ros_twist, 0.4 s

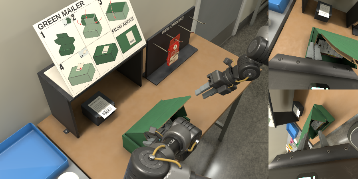R 475 -28 293, 53 36 -77, -50 -60 -62, 35. L 549 219 168, 71 -4 -70, -3 -100 3, 2. Base. Camera 213 707 1190, 41 -50 -76, -77 -63 0

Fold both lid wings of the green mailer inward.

right_twist: {linear: {x: 0.011, y: 0.115, z: 0.019}, angular: {x: 0.64, y: 0.25, z: -0.27}}
right_gripper: {position: 0.035}
left_twist: {linear: {x: 0.000, y: 0.000, z: 0.000}, angular: {x: 0.00, y: 0.00, z: 0.00}}
left_gripper: {position: 0.000}
cmd_vel: {linear: {x: 0.000, y: 0.000}, angular: {z: 0.000}}
